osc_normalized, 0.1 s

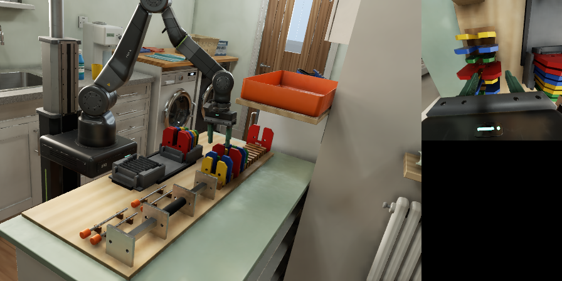R 528 148 141, 10 0 -100, -100 0 -10, 61. Base. Camera 1011 -914 573, -41 84 -35, 87 48 14

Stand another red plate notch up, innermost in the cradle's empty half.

[0.009, -0.003, -0.058, 0.000, 0.000, 0.000, -0.10, 0.000, 0.000, 0.000]
